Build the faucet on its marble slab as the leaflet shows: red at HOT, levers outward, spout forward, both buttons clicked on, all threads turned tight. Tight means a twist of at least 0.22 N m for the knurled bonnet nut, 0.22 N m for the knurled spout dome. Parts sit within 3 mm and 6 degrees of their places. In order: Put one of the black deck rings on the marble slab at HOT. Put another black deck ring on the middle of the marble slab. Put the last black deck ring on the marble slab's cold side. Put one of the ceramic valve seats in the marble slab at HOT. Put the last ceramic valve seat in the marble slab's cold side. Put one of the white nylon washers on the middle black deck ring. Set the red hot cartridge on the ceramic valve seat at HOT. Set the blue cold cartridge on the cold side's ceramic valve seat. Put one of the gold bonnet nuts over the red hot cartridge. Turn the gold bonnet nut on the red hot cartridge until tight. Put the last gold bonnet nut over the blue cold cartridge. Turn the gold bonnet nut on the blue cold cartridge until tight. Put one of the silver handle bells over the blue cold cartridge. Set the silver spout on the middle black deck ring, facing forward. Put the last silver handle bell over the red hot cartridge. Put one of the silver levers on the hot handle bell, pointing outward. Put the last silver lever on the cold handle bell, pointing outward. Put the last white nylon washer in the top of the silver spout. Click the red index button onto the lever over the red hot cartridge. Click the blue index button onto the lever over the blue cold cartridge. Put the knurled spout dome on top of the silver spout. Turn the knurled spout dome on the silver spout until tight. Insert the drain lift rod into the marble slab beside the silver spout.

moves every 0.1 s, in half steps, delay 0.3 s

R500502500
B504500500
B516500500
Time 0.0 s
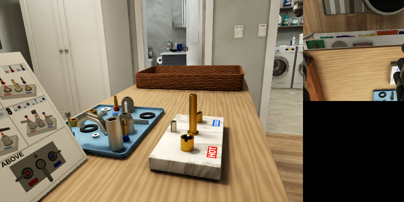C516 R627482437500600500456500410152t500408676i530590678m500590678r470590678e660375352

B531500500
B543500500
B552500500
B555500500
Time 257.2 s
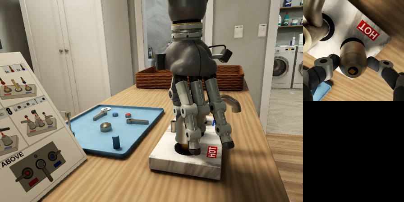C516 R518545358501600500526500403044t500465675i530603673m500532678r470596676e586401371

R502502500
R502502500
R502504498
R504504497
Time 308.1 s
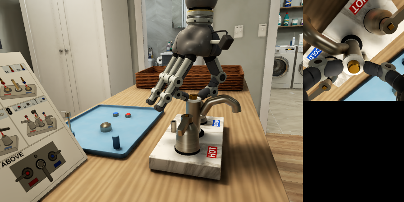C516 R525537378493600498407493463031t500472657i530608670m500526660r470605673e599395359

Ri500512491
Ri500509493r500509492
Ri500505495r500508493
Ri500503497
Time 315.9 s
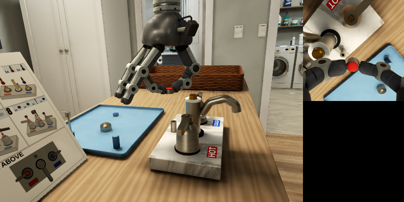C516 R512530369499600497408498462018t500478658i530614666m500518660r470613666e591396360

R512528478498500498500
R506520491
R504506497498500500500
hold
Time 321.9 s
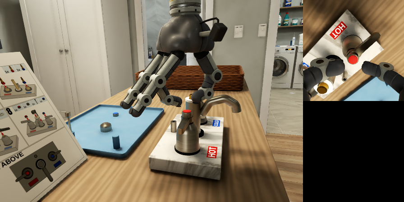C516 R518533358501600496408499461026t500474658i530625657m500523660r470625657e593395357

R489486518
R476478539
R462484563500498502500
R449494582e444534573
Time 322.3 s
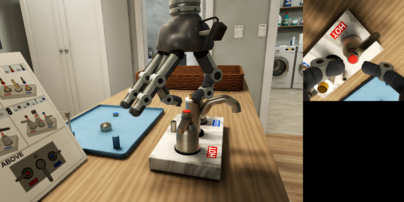C516 R517533359501600496408499461026t500474658i530625657m500523660r470625657e593395357

R439508594e432546585
R435520601500498502500
R437532601503498504500
R438540598503498504500
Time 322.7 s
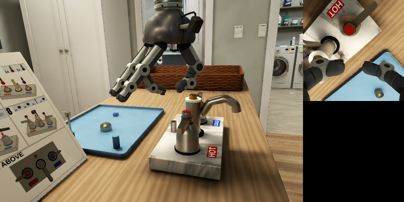C516 R507530375500600496408499460027t500474658i530625657m500524660r470625657e586400367

R438546596503498504500
R438550596503498504500
R439552594503498506500
R439552594
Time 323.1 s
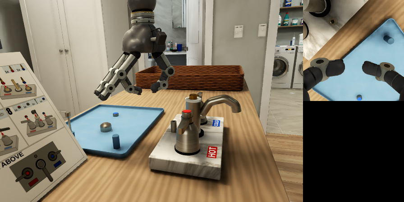C516 R493536395500600496409498459027t500474658i530625657m500524660r470625657e577408379

R439550594503498504500
R441550590503498506500
R447546578503498506500
R457538566
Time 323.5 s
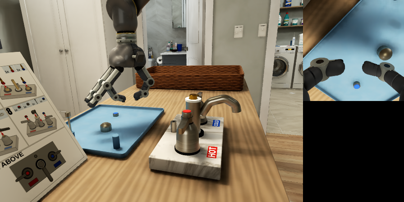C516 R479547417498600496409497458027t500474658i530625657m500524660r470625657e564424392

R466530551
R476524535503498504500
R490514514
R500504500
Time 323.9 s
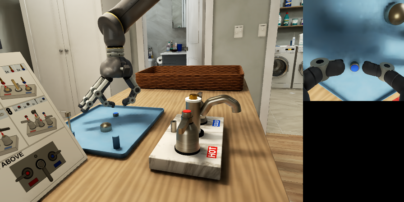C516 R467557435497600497410496457027t500474658i530625657m500524660r470625657e554443400

hold
hold
hold
hold
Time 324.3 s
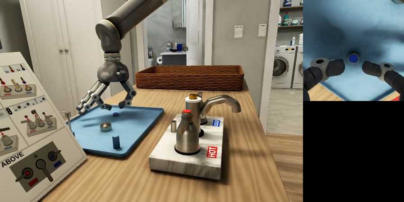C516 R463560440496600497410496456027t500474658i530625657m500524660r470625657e552450402

R504510497
R504522497
R504528497
R504524497
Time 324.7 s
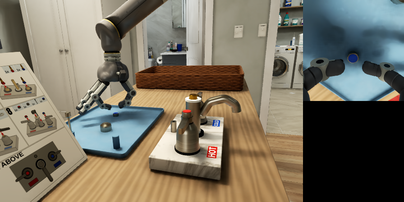C516 R463560440496600498410495456027t500474658i530625657m500524660r470625657e552449401

R504520499
R504514499
R504508497
hold
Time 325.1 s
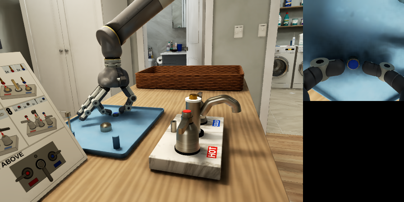C516 R463566440496600498410495456027t500474658i530625657m500524660r470625657e551453402

hold
Rt500505500m500495500
hold
Rm500495500
Rt500503500m500495500
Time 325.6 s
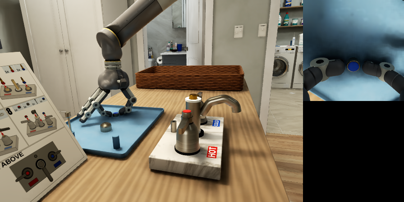C516 R463567440496600498410495456026t500474658i530625657m500524660r470625657e550453402

Rt500499500m500498499
Rt500499499i500497502m500498498r500497502
Ri500496504r500496504
Rt500502499i500494505m500497499r500495504
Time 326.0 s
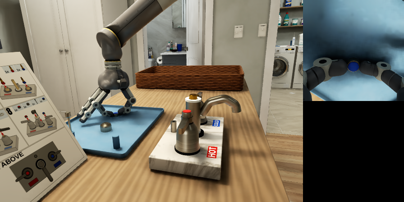C516 R463567440496600498410495456018t500478658i530625657m500519661r470625657e550453402

Ri500493506r500493505
R504498499i500495504r500495504
R504494499r500495503
R506490497
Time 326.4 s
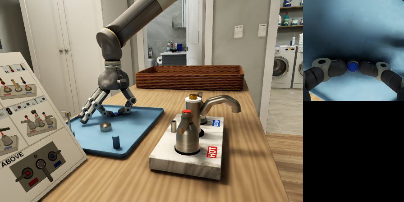C516 R463567440496600498410495456018t500477657i530619661m500518660r470620661e550453402

R506486497
R504478497i500499501r500500501
R504472497
R504468497
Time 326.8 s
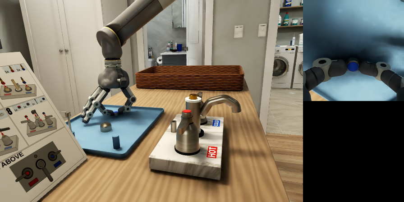C516 R463565440496600498410495456017t500478657i530616665m500519660r470613666e551452402

R504474499i500502499r500499500
Ri500503498r500502498
Rr500501499
R504502497r500499500
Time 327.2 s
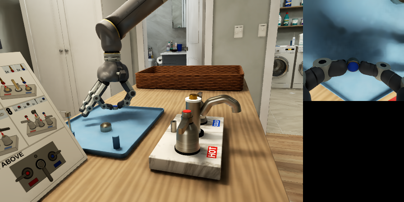C516 R463559440496600498410495456017t500478657i530615665m500519660r470614666e552449401

hold
R515492491
R533480480500502500500
R553470468500504500500e520472500
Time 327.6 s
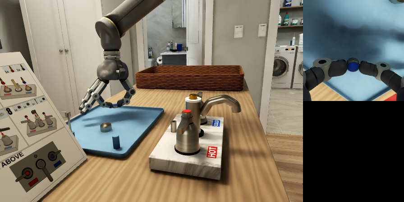C516 R463559440496600498410495456017t500478657i530618663m500519660r470612666e552449401

R570468459
R583466451498502498500
R594460443498504498500
R601458438497506496500
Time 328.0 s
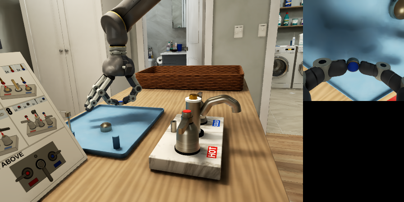C516 R473553434496600498410495458017t500478657i530618663m500519660r470612666e561436400

R604458435
R604460435497504496500
R606460435495506497500
R603462437
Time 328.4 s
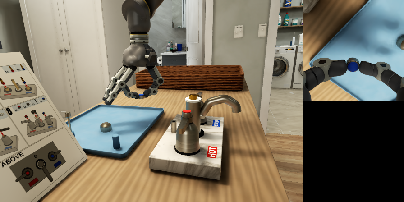C516 R495544421497600498408496460017t500478657i530618663m500519660r470612666e576416391

R597466442497504496500
R588474446497504496500
R575484452495504497500
R559496463
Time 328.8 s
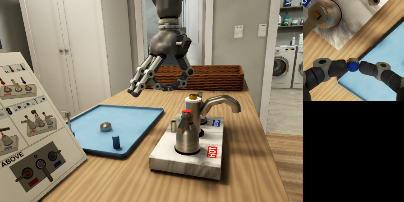C516 R515537409497600497407496463017t500478657i530618663m500519660r470612666e588404381

R541508477
R524512486
R511506492
hold
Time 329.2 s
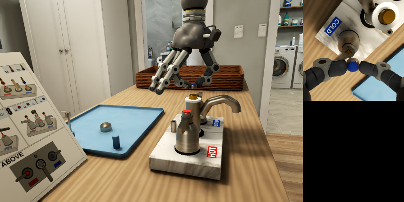C516 R530534400498600496406497466017t500478657i530618663m500519660r470612666e599397368

hold
hold
R504508499
R504514499
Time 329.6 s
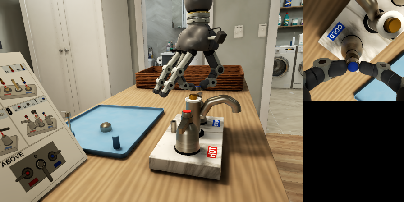C516 R531536398499600495406497466017t500478657i530618663m500519660r470612666e599397367

R504514499
R502510498
R502506498
R504504499
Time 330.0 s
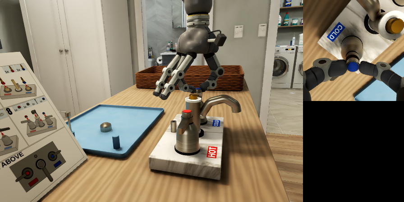C516 R532538398499600495406497466017t500478657i530618663m500519660r470612666e599397369

R504502499
hold
R502502498
hold
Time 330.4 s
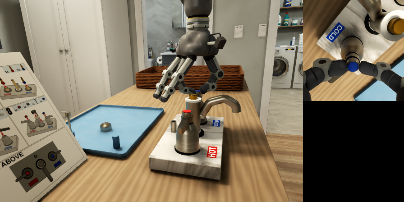C516 R532539398499600495406497466017t500478657i530618663m500519660r470612666e598398370

R502504500
hold
hold
hold
R504502497m500496498r500501500
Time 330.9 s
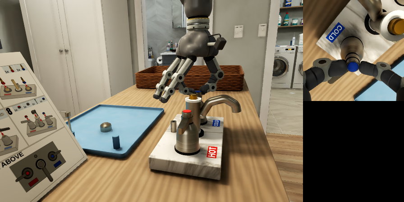C516 R532540398499600495406497466017t500478657i530618663m500519660r470612666e598398370

R504506497t500504498i500498501m500493497r500497502
R502508500t500505498i500495504m500492497r500494504
R502508500i500492506r500492505
R504510497i500492505r500492505
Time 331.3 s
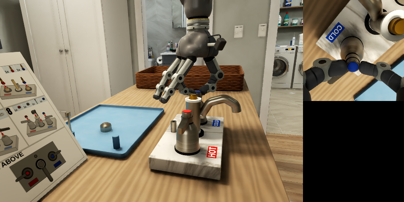C516 R532540398499600495406497466017t500478657i530618663m500518660r470613666e598398370

R504512497t500504499i500495503r500492505
R502512498i500496502r500492504
R502514498i500493504r500492504
hold
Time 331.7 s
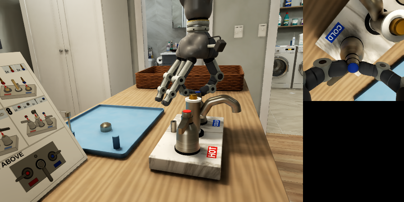C516 R532541398499600495406497466016t500479656i530610669m500517659r470605671e597398371

Ri500493504
hold
hold
R502508498
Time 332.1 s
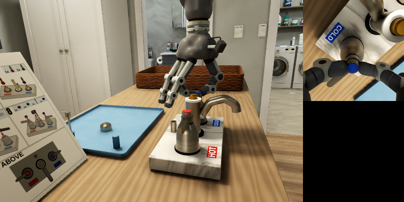C516 R532541398499600496406497466015t500479656i530603673m500517658r470596676e597398371

R502502498t500503500i500498500m500495499
R504498497t500503500r500499500
R504496497t500503500i500498501
R502494500m500496499r500501500
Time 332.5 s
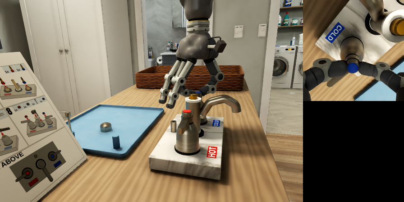C516 R532541398499600495406497466016t500478656i530599675m500517658r470595676e597398371

R502492500i500501500m500495498r500503499
Ri500502499r500504498
hold
hold
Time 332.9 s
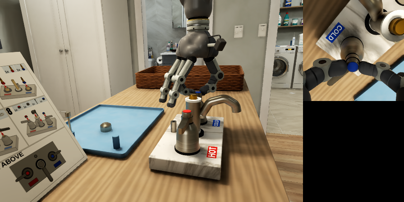C516 R532540398499600495406497466016t500478658i530597676m500518660r470595676e597398370

hold
Rt500502499m500498499
Rt500500501m500500501r500499500
Rt500498500m500502500
Rt500497500m500503500
Rt500495500m500504500
Rt500497500i500503499m500504500r500504499
Ri500514492m500503500r500512494
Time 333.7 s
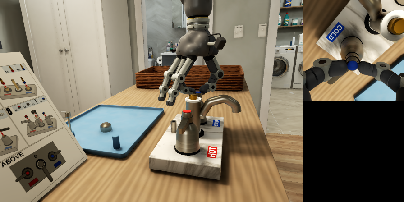C516 R532539398499600495406497466018t500477658i530599675m500518660r470597674e598398370

Ri500516490m500502500r500516491
R504494497i500518487r500516489
R504484497r500514490
R504470497i500509493r500511492
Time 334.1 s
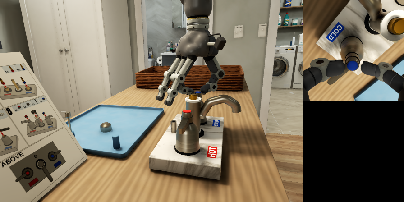C516 R532539398499600495406497466025t500474657i530610669m500522660r470608669e598398370

R502458500i500505496
R502450500i500503497
R504444499r500501499
R504454499i500501499r500502498
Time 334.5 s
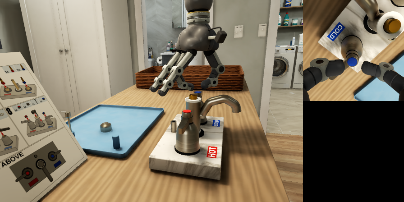C516 R532534398499600495406497466026t500474658i530623659m500523660r470623658e600396367

R504480497
R502498498
R502502500r500503497
hold
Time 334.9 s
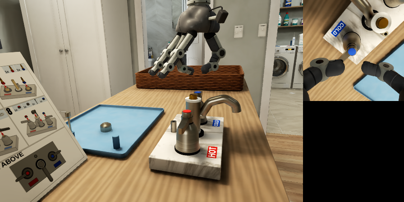C516 R532524398499600495406497466026t500474658i530622659m500523660r470623659e604394359

hold
Rt500500501m500501501
Rt500493508m500508507
Rt500474519m500529518
Rt500450520m500552519
Rt500445510m500556509
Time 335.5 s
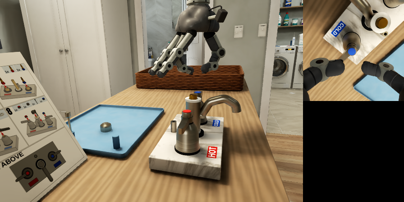C516 R531524398499600495406497466026t500474658i530623659m500523660r470622659e604394359

Rt500462501
Rt500481497m500517497
Rt500489497
Rt500494498
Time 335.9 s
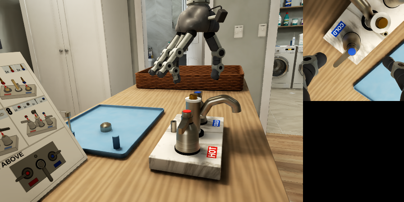C516 R531524398499600495406497466120t500430680i530623659m500573681r470622659e604394359

R500500498t500501499m500497500r500502498
R486502500500494500500t500511500m500489500
R470504503500488500500m500489500
R462506505500486500500t500510499m500490499r500503497
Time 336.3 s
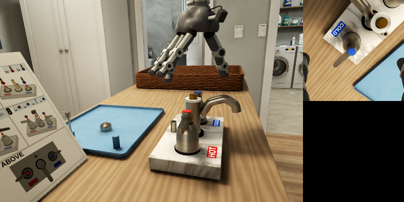C516 R531524398499600495406497466152t500409676i530623659m500590678r470622659e604394360

R464508502500486500500t500508499m500490499e459524564
R466510504502486500500t500507499m500490499
R465510506502486502500t500506500m500489500
R464510504500484502500t500507500m500488500
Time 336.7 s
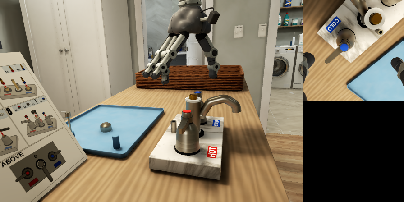C516 R525525399500600495409498459134t500420677i530623659m500577679r470621660e600396364

R464510502500484502500t500507500m500487500
R464512502502486502500t500508500m500488500
R466512504502486502500t500508500m500488500
R466510504500486502500t500509500m500488500
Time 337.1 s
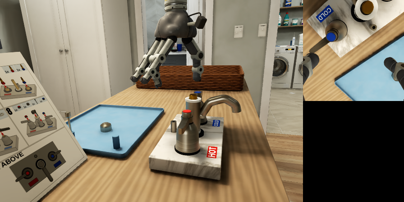C516 R516527400501600495415498447109t500429676i530623659m500561678r470621660e594400373

R466510502500486502500t500509500m500488500
R464512502502486502500t500510500m500488500
R462512505502486502500t500510500m500489500
R464512504500486500500t500509500m500495500
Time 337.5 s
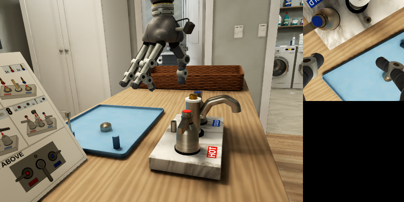C516 R508529401501600496420498439088t500437676i530623659m500548678r470621660e589402377

R466512504500486500500t500511500m500496500
R464512502502486502500t500511500
R466512502502486502500t500512500
R466512502500486502500t500502499m500497499
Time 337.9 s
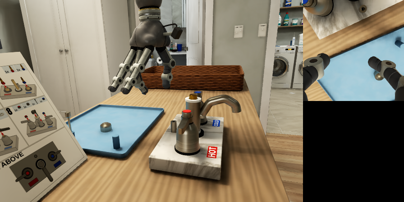C516 R499532403501600497428499431065t500447676i530623659m500536678r470621660e583407382

R464512504500486502500t500507498i500499501m500488497r500501499
R464512504502486502500t500502500i500502498m500499500r500504496
R464512502502486502500t500508499i500500499m500493499r500502498
R464512504500486502500t500503501i500502498m500506502r500505496
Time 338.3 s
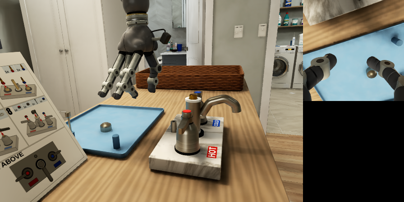C516 R491535404501600497436499423052t500458676i530623659m500534678r470621660e576412385

R466512504500486502500i500504496
R466512504502486502500i500505496m500506501
R466510502502486502500i500505496m500503500r500504496
R464512504500486502500i500503497r500503497
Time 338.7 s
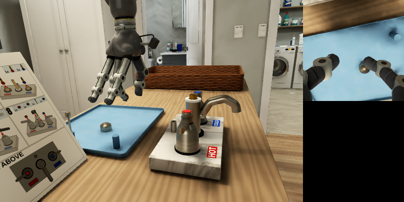C516 R482537405501600498445499417041t500464675i530620661m500528677r470620661e570418388

R466514504500486502500
R468518504500486502500r500504496
R468520502502488502500i500503497
R470522503502488502500
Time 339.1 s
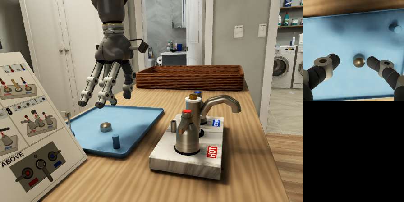C516 R474540406501600499454499411047t500463676i530624658m500534678r470622659e564424390

R472524503500488502500
R478530502500490502500
R482534501500492502500i500504496
R488536500
